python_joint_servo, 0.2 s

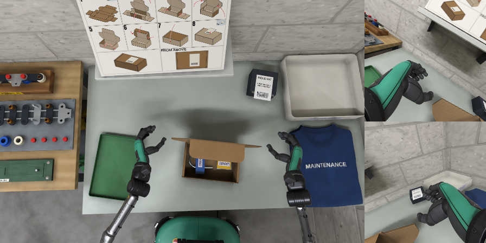R joints 30 34 -13 111 17 -61 83, 631 -236 226, 61 51 -61, 72 -68 16, 45, tips 15 17 124, 21 77 125, 4 77 125, -12 77 122, -27 80 109. L joints 32 43 -26 106 15 -48 110, 647 215 192, 64 -62 -45, -69 -72 0, 46, tips 15 -16 124, 21 -77 125, 4 -77 125, -13 -78 121, -28 -80 109. Torso joints 270. Base. Camera 494 112 1211, 20 1 -98, 3 -100 0
right.servo_j([0.519, 0.597, -0.221, 1.937, 0.291, -1.063, 1.443])
right.gripper.move(0.045)
right.move_thumb(0.015, 0.017, 0.124)
right.move_index(0.021, 0.077, 0.125)
right.move_middle(0.004, 0.077, 0.125)
right.move_ring(-0.012, 0.077, 0.122)
right.move_little(-0.027, 0.080, 0.109)
left.servo_j([0.560, 0.748, -0.452, 1.850, 0.267, -0.830, 1.914])
left.gripper.move(0.046)
left.move_thumb(0.015, -0.016, 0.124)
left.move_index(0.021, -0.077, 0.125)
left.move_middle(0.004, -0.077, 0.125)
left.move_ring(-0.013, -0.078, 0.121)
left.move_little(-0.028, -0.080, 0.109)
torso.move(0.270)
base.move(0.000, 0.000, 0.000)

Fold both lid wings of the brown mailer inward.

right.servo_j([0.447, 0.533, -0.169, 1.897, 0.208, -0.977, 1.543])
right.gripper.move(0.046)
right.move_middle(0.004, 0.076, 0.126)
right.move_ring(-0.012, 0.078, 0.122)
left.servo_j([0.546, 0.640, -0.447, 1.817, 0.084, -0.889, 2.005])
left.move_ring(-0.012, -0.077, 0.122)
